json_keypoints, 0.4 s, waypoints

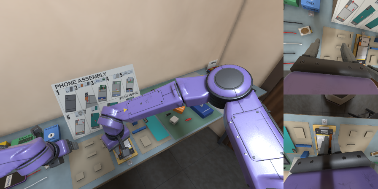R 422 14 894, 0 0 -100, -48 88 0, 11. L 455 224 909, 49 -3 -87, 22 -96 15, 70. Base. Camera 131 -19 1450, 73 -17 -66, -22 -97 0
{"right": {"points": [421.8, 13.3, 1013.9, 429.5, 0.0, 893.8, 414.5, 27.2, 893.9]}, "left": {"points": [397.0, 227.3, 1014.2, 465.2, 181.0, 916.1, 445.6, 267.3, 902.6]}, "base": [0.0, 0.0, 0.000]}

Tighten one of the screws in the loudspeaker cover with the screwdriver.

{"right": {"points": [421.8, 17.1, 1011.7, 417.3, 8.1, 891.7, 426.9, 25.6, 891.7]}, "left": {"points": [398.0, 227.4, 1014.3, 465.6, 181.5, 915.6, 445.7, 267.8, 902.4]}, "base": [-0.1, 0.0, 0.001]}
